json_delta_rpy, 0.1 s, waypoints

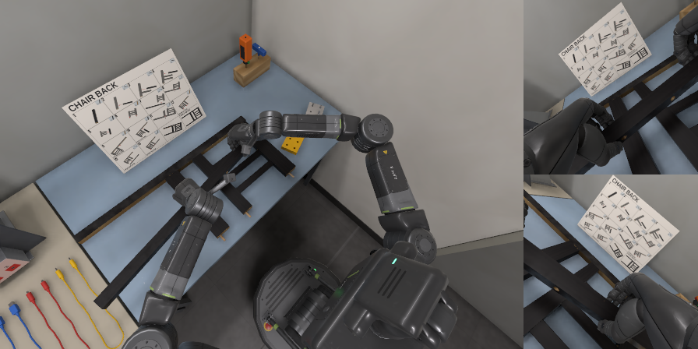R 644 -146 129, -4 7 -100, 98 22 -3, 26, tips 15 18 125, 20 59 125, 3 59 126, -12 58 122, -28 57 109. L 597 80 149, 2 -7 -100, -100 -2 -2, 25, tips 17 -24 124, 21 -66 126, 5 -64 125, -12 -61 121, -28 -60 109. Base. Camera 286 168 930, 26 -35 -90, -71 -70 7

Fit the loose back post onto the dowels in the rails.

{"right": {"rotation": {"roll": 0.0, "pitch": 0.1, "yaw": -0.4}, "grip": 0.12, "thumb": {"thumb_x": 3.2, "thumb_y": 38.5, "thumb_z": -12.9}, "index": {"index_x": -0.2, "index_y": -16.6, "index_z": -6.9}, "middle": {"middle_x": 1.3, "middle_y": -11.6, "middle_z": -5.5}, "ring": {"ring_x": 0.7, "ring_y": -5.6, "ring_z": -2.0}, "little": {"little_x": 0.8, "little_y": -1.8, "little_z": -0.4}}, "left": {"rotation": {"roll": 0.0, "pitch": 0.2, "yaw": 0.0}, "grip": 0.11, "thumb": {"thumb_x": 1.1, "thumb_y": -42.0, "thumb_z": -20.0}, "index": {"index_x": -0.7, "index_y": 26.0, "index_z": -10.1}, "middle": {"middle_x": -0.2, "middle_y": 5.7, "middle_z": -2.6}, "ring": {"ring_x": 0.9, "ring_y": 8.0, "ring_z": -3.9}, "little": {"little_x": 0.1, "little_y": 0.3, "little_z": -0.1}}, "base": {"forward": -31.7, "left": 5.4, "turn_left": -0.1}}
